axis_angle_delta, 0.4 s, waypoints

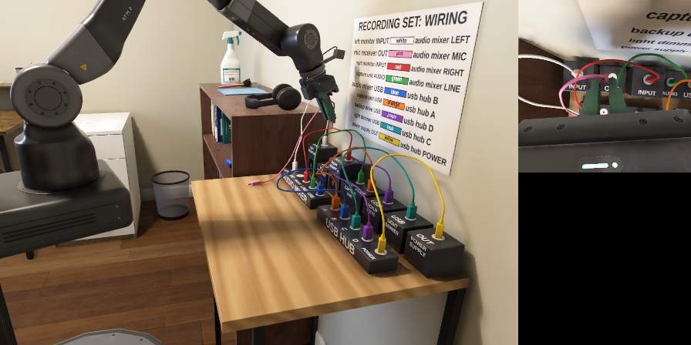R 737 -102 964, 45 -7 -89, -17 -99 0, 11. Base. Camera 19 -835 1153, 52 79 -34, 84 -55 0

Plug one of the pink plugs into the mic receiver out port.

position: 0.8 0.2 -5.4; rotation: 0.00 0.00 -1.00 20.5; gripper: 0.0
base: 0.0 0.0 0.0
